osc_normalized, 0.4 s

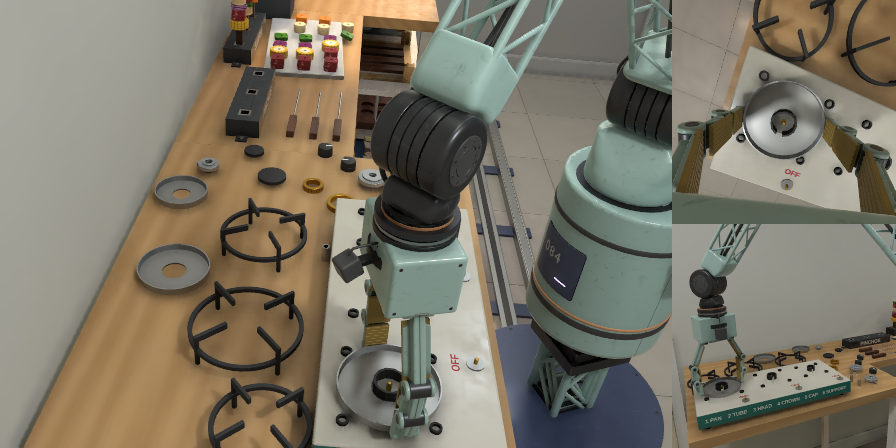R 673 346 76, 0 0 -100, -12 -99 0, 131. Base. Camera 972 871 743, -30 -75 -59, -94 32 7

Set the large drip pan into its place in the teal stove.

[0.001, 0.005, -0.003, 0.000, 0.000, 0.000, -0.64, 0.000, 0.000, 0.000]
